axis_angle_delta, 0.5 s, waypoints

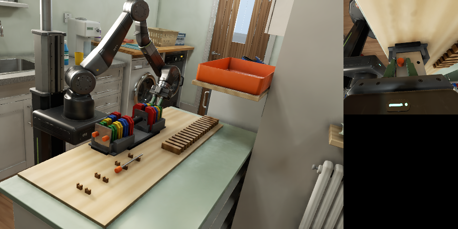R 326 266 87, -1 -58 -81, 100 -1 0, 30. Base. Camera 1011 -914 573, -41 84 -35, 87 48 14

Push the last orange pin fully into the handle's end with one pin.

position: 0.8 -0.6 7.3; rotation: 0.10 0.01 1.00 10.8; gripper: 2.7
base: 0.0 0.0 0.0
